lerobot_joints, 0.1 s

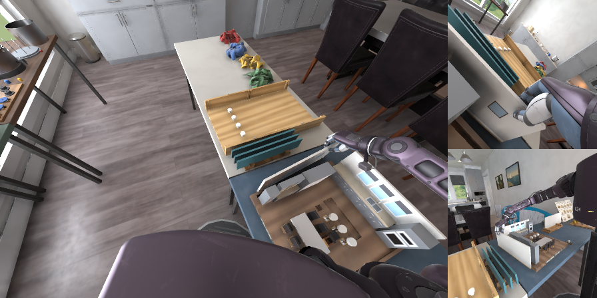R joints 49 75 -67 90 110 -31 -48, 504 -345 131, 20 4 -98, 75 63 18, 4, tips 13 30 104, 20 47 105, 5 46 105, -9 36 47, -18 35 43. Torso joints 682. Base. Head 10 58. Camera 119 9 628, 52 9 -85, 17 -98 0
{"j1.pos": 48.5, "j2.pos": 75.0, "j3.pos": -66.6, "j4.pos": 89.5, "j5.pos": 109.5, "j6.pos": -30.9, "j7.pos": -47.6, "grip.pos": 5, "thumb_x.pos": 12.7, "thumb_y.pos": 30.0, "thumb_z.pos": 104.3, "index_x.pos": 19.6, "index_y.pos": 47.0, "index_z.pos": 105.0, "middle_x.pos": 5.0, "middle_y.pos": 46.2, "middle_z.pos": 105.2, "ring_x.pos": -8.7, "ring_y.pos": 36.1, "ring_z.pos": 47.3, "little_x.pos": -18.5, "little_y.pos": 35.2, "little_z.pos": 42.9, "t1.pos": 681.8, "forward.pos": 0.0, "left.pos": 0.0, "turn_left.pos": 0.0, "pan.pos": 10.0, "tilt.pos": 58.0}

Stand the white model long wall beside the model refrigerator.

{"j1.pos": 48.1, "j2.pos": 74.8, "j3.pos": -66.5, "j4.pos": 89.3, "j5.pos": 109.9, "j6.pos": -30.5, "j7.pos": -48.0, "grip.pos": 0, "thumb_x.pos": 11.7, "thumb_y.pos": 39.0, "thumb_z.pos": 101.3, "index_x.pos": 18.8, "index_y.pos": 43.3, "index_z.pos": 103.6, "middle_x.pos": 4.7, "middle_y.pos": 41.6, "middle_z.pos": 102.9, "ring_x.pos": -8.7, "ring_y.pos": 35.8, "ring_z.pos": 47.8, "little_x.pos": -18.2, "little_y.pos": 35.1, "little_z.pos": 43.4, "t1.pos": 681.8, "forward.pos": 0.0, "left.pos": 0.0, "turn_left.pos": 0.0, "pan.pos": 9.9, "tilt.pos": 58.0}
